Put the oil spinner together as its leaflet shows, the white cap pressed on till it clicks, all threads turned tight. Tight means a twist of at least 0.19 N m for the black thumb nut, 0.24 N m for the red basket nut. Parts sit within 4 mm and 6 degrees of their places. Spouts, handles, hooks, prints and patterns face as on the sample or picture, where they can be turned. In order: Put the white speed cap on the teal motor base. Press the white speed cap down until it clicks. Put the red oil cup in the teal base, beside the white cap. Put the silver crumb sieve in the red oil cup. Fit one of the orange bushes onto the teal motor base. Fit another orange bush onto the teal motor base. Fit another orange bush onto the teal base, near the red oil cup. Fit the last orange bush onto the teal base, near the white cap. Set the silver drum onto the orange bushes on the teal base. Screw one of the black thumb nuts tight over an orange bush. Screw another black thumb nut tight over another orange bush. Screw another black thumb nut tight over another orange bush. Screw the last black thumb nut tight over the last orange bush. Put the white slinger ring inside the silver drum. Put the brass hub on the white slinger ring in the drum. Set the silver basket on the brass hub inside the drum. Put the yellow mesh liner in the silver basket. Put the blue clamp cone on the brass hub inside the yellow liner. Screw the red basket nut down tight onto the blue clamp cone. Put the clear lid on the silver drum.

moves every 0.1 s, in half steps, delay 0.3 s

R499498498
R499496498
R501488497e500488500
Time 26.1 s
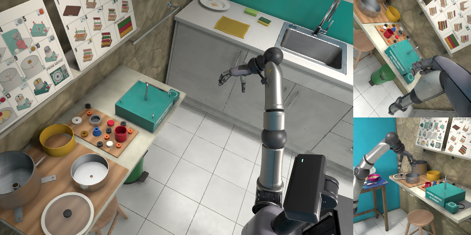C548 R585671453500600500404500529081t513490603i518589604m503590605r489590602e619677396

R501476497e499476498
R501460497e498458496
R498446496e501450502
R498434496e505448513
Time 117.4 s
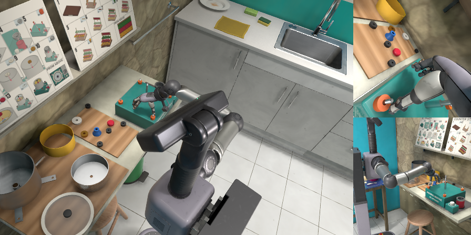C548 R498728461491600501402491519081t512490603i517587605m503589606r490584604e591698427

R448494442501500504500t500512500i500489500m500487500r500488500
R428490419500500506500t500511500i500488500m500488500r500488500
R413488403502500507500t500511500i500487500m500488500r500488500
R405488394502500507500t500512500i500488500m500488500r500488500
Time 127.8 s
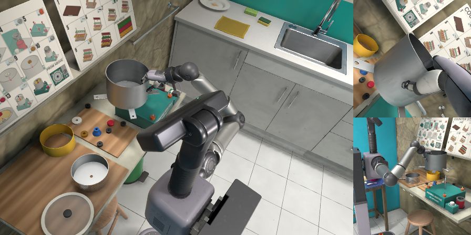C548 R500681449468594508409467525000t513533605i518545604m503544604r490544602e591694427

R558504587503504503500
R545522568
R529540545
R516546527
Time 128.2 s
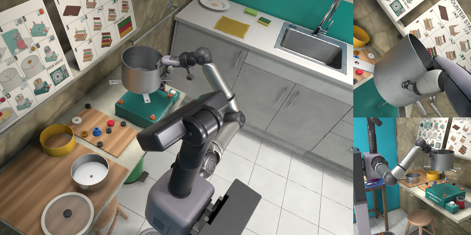C548 R512675468468594509409467525000t513533605i518545604m503544604r490544602e591693428

R509536511
hold
hold
hold
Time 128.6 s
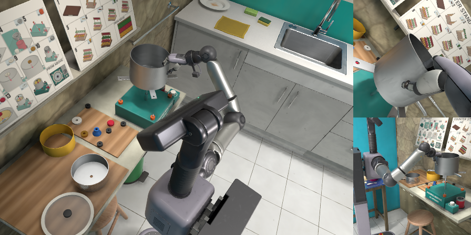C548 R519681477468594509410467527000t513533605i518545604m503544604r490543602e592695427

Rt502525488i499494497
hold
R500494497501500504500
R499494496501498504500
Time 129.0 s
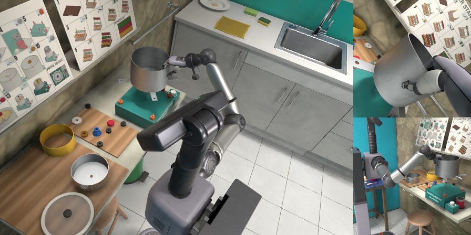C548 R519684478468594509410467527000t513533605i518545604m503544604r490544602e592697426

R497494497500494503500
R496494496499488501500
hold
R497496497
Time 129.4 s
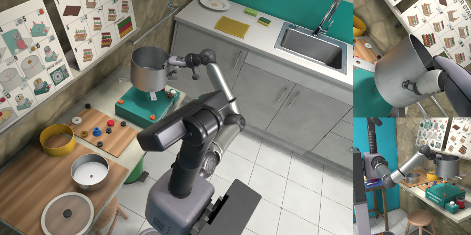C548 R519684478468594509410466527000t513534605i517545604m503544604r490543602e592697426

R499510496501496501500
R499528496
R499548496
R500558497
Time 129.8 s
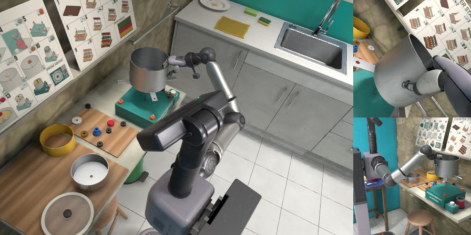C548 R519684478467594507408467523000t513534605i517545604m503544604r490543602e592695427

R500564497
R500564497
R499560496
R499554496
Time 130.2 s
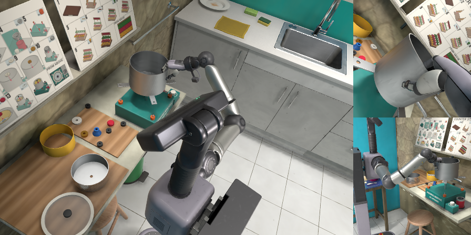C548 R518690478468594506408467522000t513534605i517545604m503544604r490543602e593699425

R500536497
hold
hold
hold
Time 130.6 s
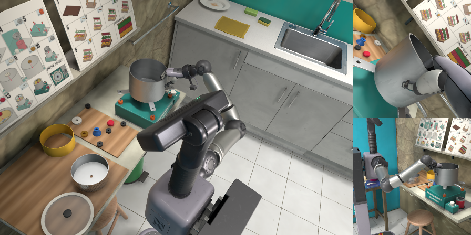C548 R518700478468594506408467521000t513534605i517545604m503544604r490543602e595704423

Ri499494498m501495497
hold
hold
hold
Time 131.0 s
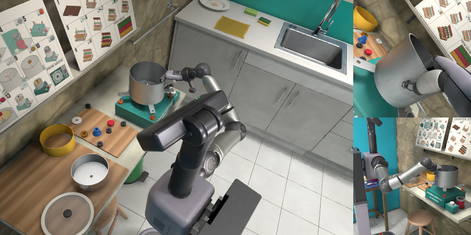C548 R518704478468594506408467522000t513534605i517545604m503544604r490543602e595705422

R499494496
R497492494
hold
R499494496m500496498
hold
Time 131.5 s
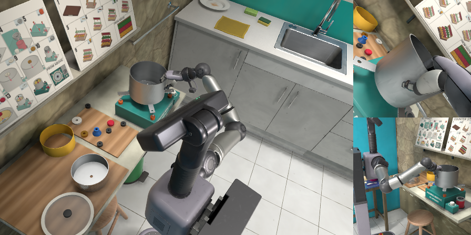C548 R518704478468594506408467522000t513534605i516546604m504544604r490543602e595705422

hold
R501498499501492501500
R503498500503486500500
R503498500503486500500
hold
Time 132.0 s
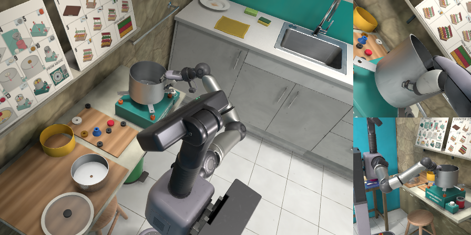C548 R518703477468594506408467522000t513534605i516546604m504544604r490543602e595705422

hold
hold
hold
hold
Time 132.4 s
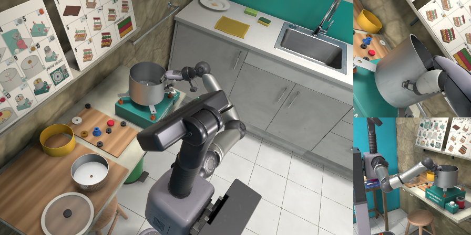C548 R519704478469595505406468515000t513534605i516546604m504544604r490543602e595704423

R499496499
R499500499
R499504499
R500508497
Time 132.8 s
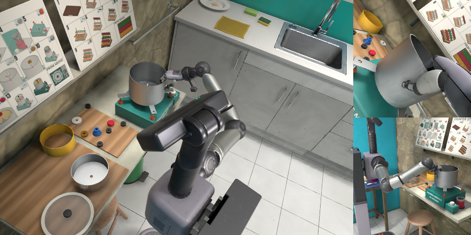C548 R519704478469595505406468515000t513534605i516546604m504544604r490543602e595703423

R500508497
hold
Rt500524488i501494498
hold
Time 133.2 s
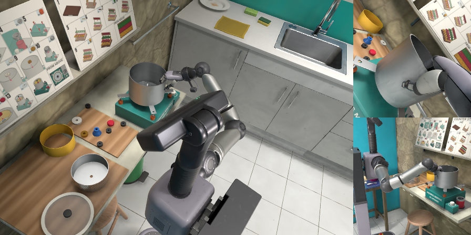C548 R519705478469595505406468515000t513534605i516546604m504544604r490543602e595704423

R499496496
hold
hold
R500496497500502503500
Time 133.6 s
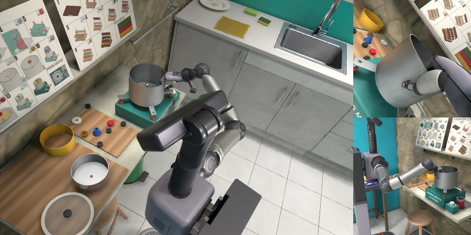C548 R519706478469595505406468515000t513534605i517546604m504544604r490543602e595704422

R501498496
R501508496
R500518494
R499526496
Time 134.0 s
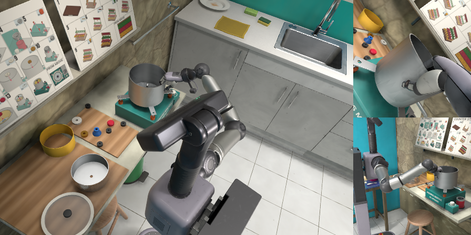C548 R518706478469595504406468516000t513534604i518546604m504544604r490543602e595704422

R500528497
R499520499
hold
hold
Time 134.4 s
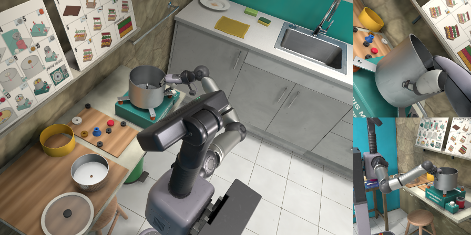C548 R519710478468595504407468516000t513534604i518546604m504544604r490543602e596706421

R500496497
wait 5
R500498497
hold
hold
R499498499500500500500t500513495i500497499m500498499r500497499
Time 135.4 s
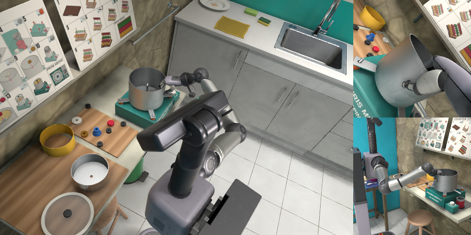C548 R519712478468595504407468516000t513534604i518546604m504544604r490543602e596707421

Rt500499500i500499500m500499500r500499500
R499496499t500498500i500502500m500502500r500502500
R500494497t500498500i500503500m500503500r500503500
R500480497t500498500i500504500m500505500r500504500
R500462497t500492499i500509500m500509500r500510500
R498432493t499491500i500510501m500509501r500508500
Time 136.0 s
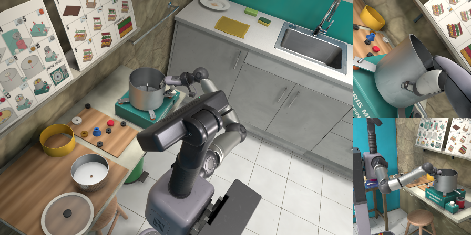C548 R519712478469595504406469516001t513532605i518546605m504544605r490543602e596706421

R497412486i500506501m500507501r500508500
R495406470500502497500r500505500
R492418453499504496500t500499500i500499500
R483438431498508493500
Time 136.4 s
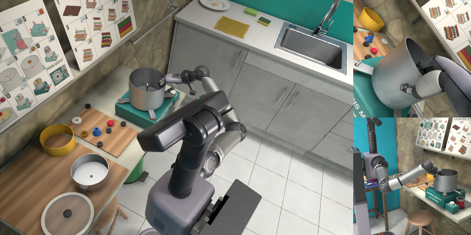C548 R519707478468595504407468516016t513525604i518555605m504553605r490552602e595705422

R474460414498510490500
R459484405498512487500
R443504403498512487500
R425528414498512487500
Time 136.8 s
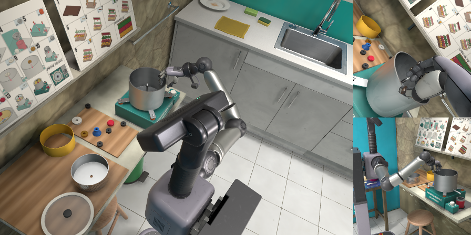C548 R518694472470595504406470518022t513522605i518557605m504556605r490557602e594701424

R414548428498512487500
R408572445497510489500
R410592461496510490500
R422610475497506492500
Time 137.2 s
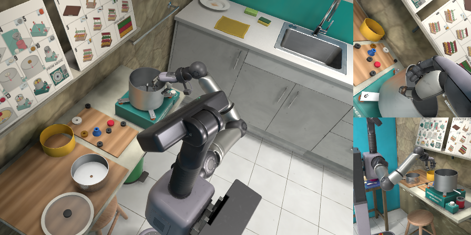C548 R511693457477597506406476524021t513522605i518556605m504556605r490557602e595700423

R436622486497506494500
R453628491
R469626495500502497500
R482608496
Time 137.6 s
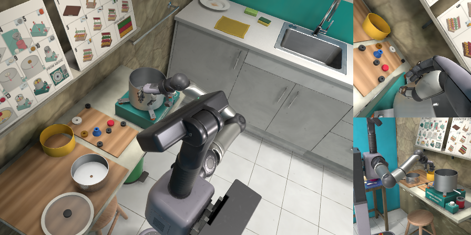C548 R498704451483598505406482530021t513522605i518556605m504556605r490557602e592696426

R490584496
R494552497
R497526497
hold
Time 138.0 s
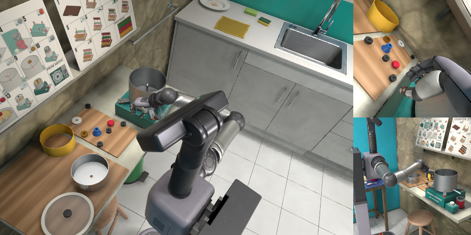C548 R491724449486599505406485532021t513522605i518556605m504556605r490557602e591696427

hold
hold
hold
Rt500496500i500505501m500503500r500499500
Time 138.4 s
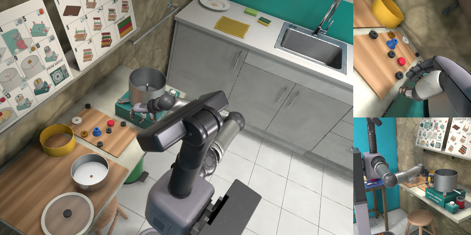C548 R490733449486599505406485532021t513522605i518556605m504556605r490557602e592696427

Rt500486501i501515502m500511501r500490494
Rt500476501i501523501m500522502r501480480
Rt500473499i502527498m501527500r502478464
Rt500479497m502523498r501487461
Rr501497474
